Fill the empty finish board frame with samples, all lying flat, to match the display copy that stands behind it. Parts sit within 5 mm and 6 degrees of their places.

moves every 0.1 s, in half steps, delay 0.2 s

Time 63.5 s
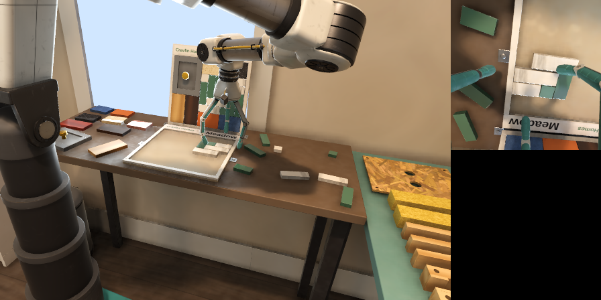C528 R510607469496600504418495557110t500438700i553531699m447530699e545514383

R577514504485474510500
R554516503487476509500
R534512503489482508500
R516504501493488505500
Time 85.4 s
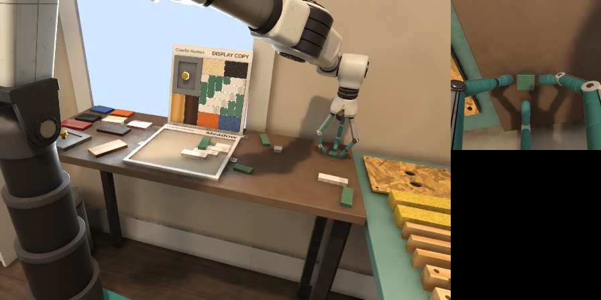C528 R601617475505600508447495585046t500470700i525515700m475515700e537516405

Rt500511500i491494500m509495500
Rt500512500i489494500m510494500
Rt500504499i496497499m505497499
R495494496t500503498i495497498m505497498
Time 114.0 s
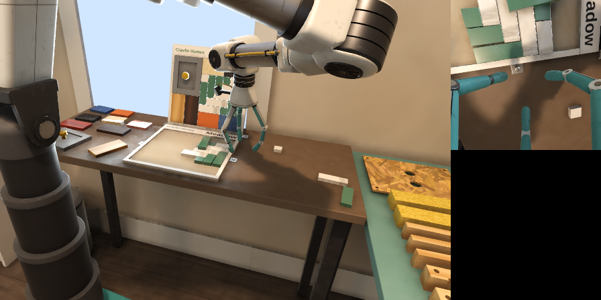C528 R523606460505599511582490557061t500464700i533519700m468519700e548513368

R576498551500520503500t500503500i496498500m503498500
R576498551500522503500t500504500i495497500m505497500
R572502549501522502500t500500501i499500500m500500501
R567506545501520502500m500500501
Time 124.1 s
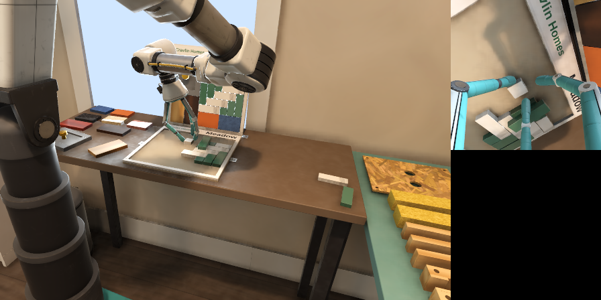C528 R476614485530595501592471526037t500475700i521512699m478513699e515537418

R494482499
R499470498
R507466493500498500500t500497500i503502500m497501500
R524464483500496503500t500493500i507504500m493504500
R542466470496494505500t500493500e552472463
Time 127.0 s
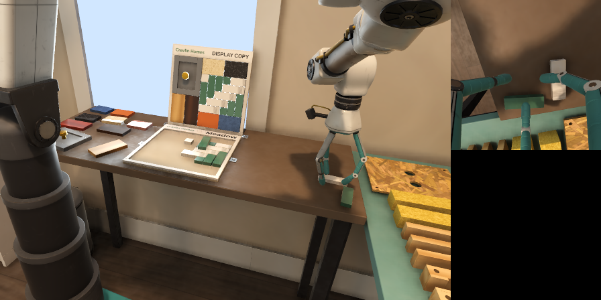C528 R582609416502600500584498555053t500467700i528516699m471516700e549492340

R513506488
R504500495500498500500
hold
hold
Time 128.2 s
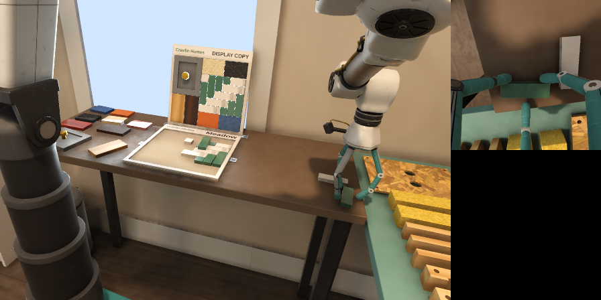C528 R588617412500600500582500558053t500467700i528516699m471516700e550496343

R499500498
hold
Rt500506500i495497500m505498500
Rt500511500i490495500m509495500
Rt500512500i490494500m510494500
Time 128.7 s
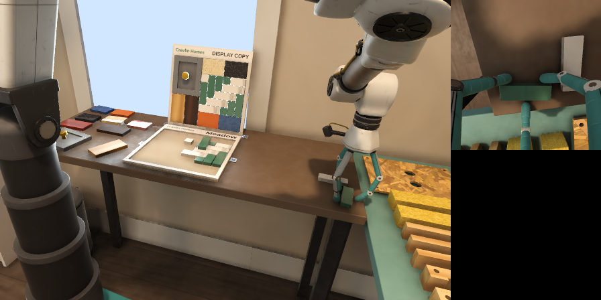C528 R588618412500600500582500558053t500467700i528516699m472516699e550496343

Rt500503499i496498499m504498499
Rt500502499i496498499m505497499
Rt500505498i494498498m507495498
R496494498t500505499i494499499
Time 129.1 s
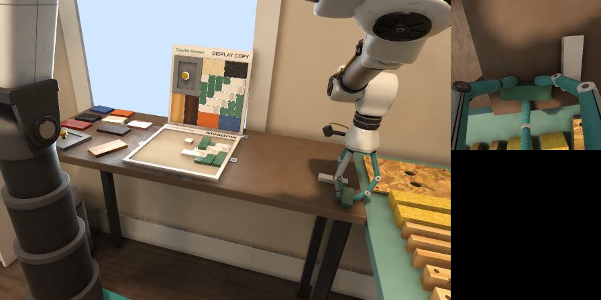C528 R588618412500600500582500558036t500476699i520511699m478513699e550496343

R496486498
R494476499t500503500
R492466503
R479464508i496500500
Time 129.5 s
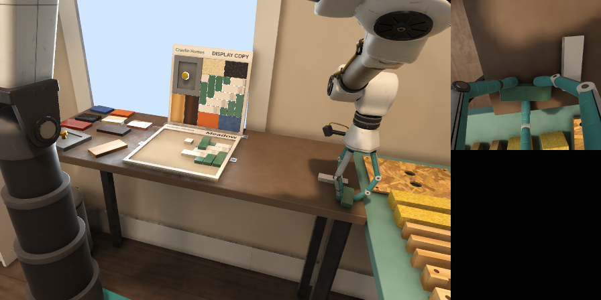C528 R588616412500600500582500558033t500478699i519510699m478513699e550495342

R463466517500498500500
R440474526
R418484537500496500500i495501499
R401492544
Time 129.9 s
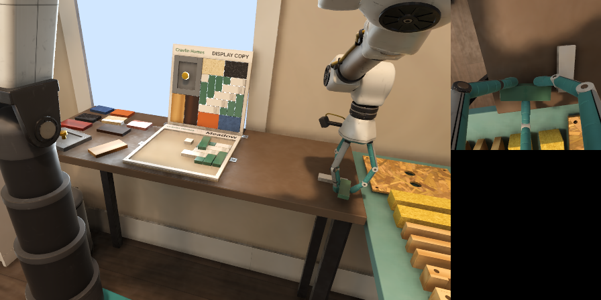C528 R583611415500600500581500558033t500479699i519510699m477513699e550493341

R390496549500496500500
R387498552500496500500t500503499i496497498m508496498e504514526
R384498551e504518529
R385496553501496502500
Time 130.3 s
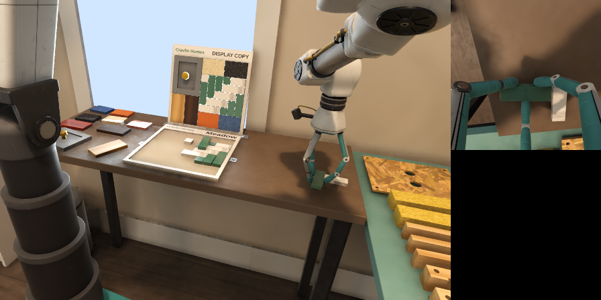C528 R564610423500600500580500560033t500479699i518511699m477513700e550495343

R384498551i496500499
R384498551501496502500
R384498551500496500500
R386496550500496500500
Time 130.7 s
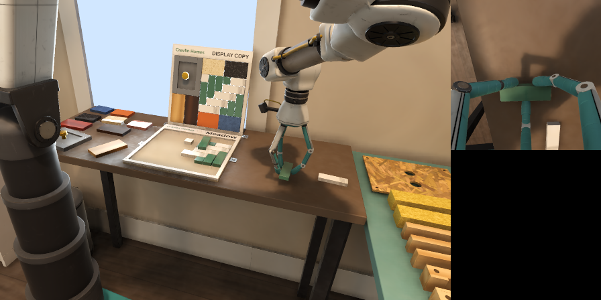C528 R543610433500600500578500562032t500479699i518509698m478513700e550500350

R386496550500496500500i496501499m507494498
R386496550500496500500
R385498553500496500500e488544570
R385498553e485544575
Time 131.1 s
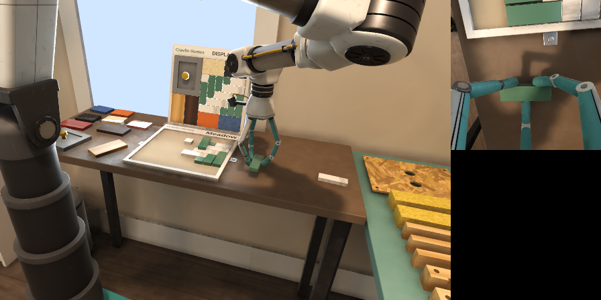C528 R523610443500600500577500564032t500479699i518509698m477513700e549508360

R385498553500496500500e482544577
R384496551i497502500
R386496550500496500500i497499499m508496498
R386496550
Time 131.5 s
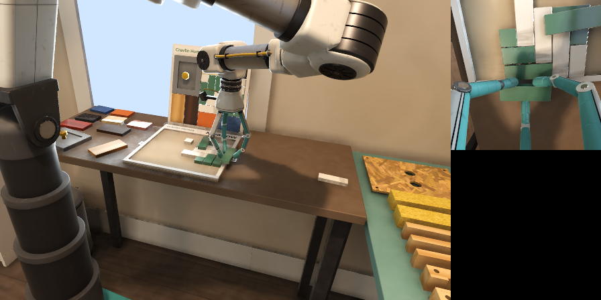C528 R502610452500600500575500566032t500479699i517509698m477512700e546517375

R387498552500496500500
R388498550501496502500e455538584
R392498548503496500500e452532581
R403496543502496499500i497501500
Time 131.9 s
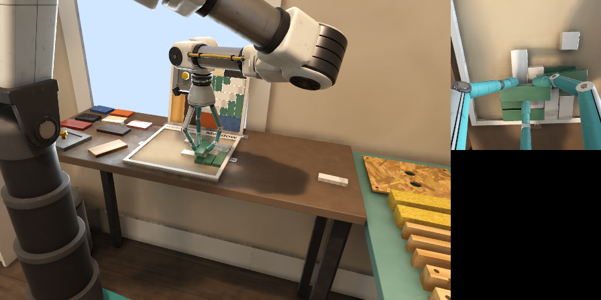C528 R482611462500600500574500567032t500479699i518508698m477513700e538526391

R417498535500496500500
R438500527
R457502519501498502500
R474504509i495501499m507494498
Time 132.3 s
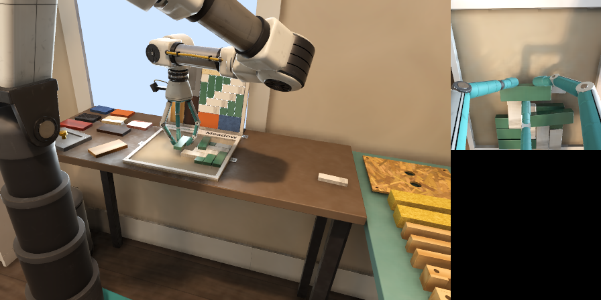C528 R467611469500600500572500569032t500479699i518509699m478513700e529531404

R487502502
hold
hold
Ri497499499m508496498
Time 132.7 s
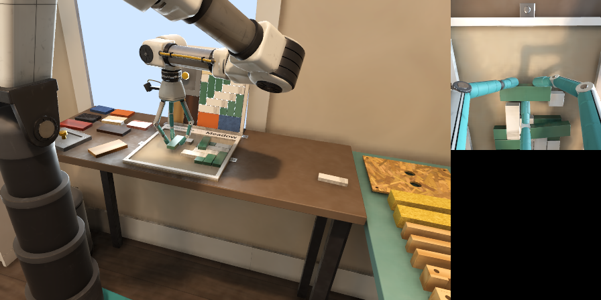C528 R463611470500600500572500569032t500479699i517509699m477512700e527532405

hold
R497500500499498498500
R497506502
R497512502
R497518500
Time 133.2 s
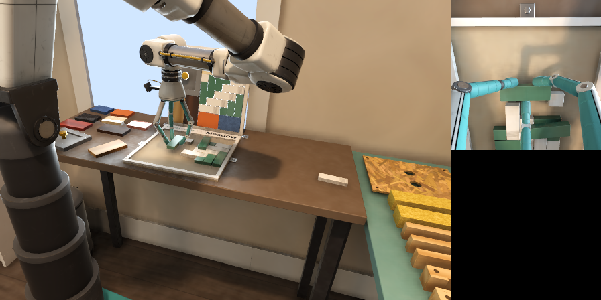C528 R463612470500600500572500570032t500479699i518509699m477513700e527532406

R497520500
R498518501
R498512504t500501500i498500500m504497499
R500504503t500501500i500500501m500500501
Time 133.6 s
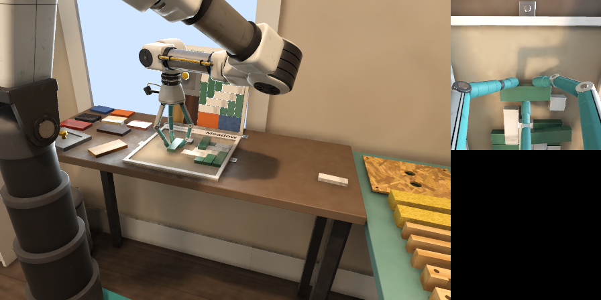C528 R463615471500600500571500570032t500479699i518509699m477513700e526534406

Rt500499500i501501500m499501500
Rt500498500i501501500m499501500
Rt500497500i502502500m498501500
Rt500497500i503502500m498502500
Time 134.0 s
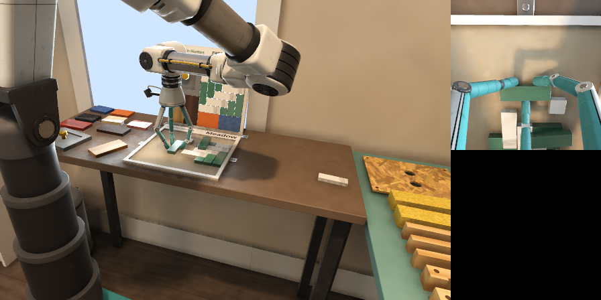C528 R463616471500600500571500570034t500478699i519509699m476514700e526534406

Rt500497500i503502500m496503500
Rm496503500
Rm496502500
hold
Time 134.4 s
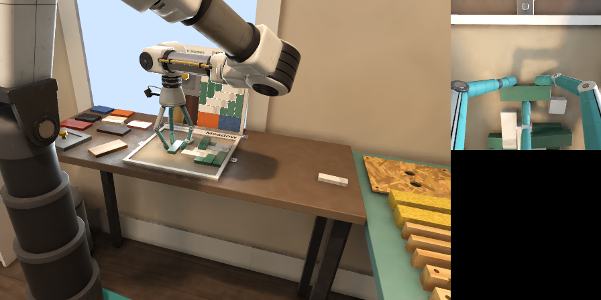C528 R464616471500600500571500570041t500474699i522511699m474516700e526534406

R494496499499500491500
R492494499494500477500
R488490501490500463500t500499500i502502500m502499500
R488490501487500455500t500498500m504498500e437500577
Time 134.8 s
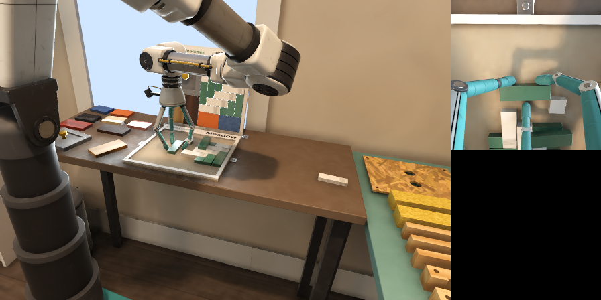C528 R464616471503600499571499570044t500474699i522511699m471517700e524535409

R494492499489500461500i502502500e448498562
R505494497m503498500e477496529
R517498493499500491500i500501500e503496500
R523498491e518494487
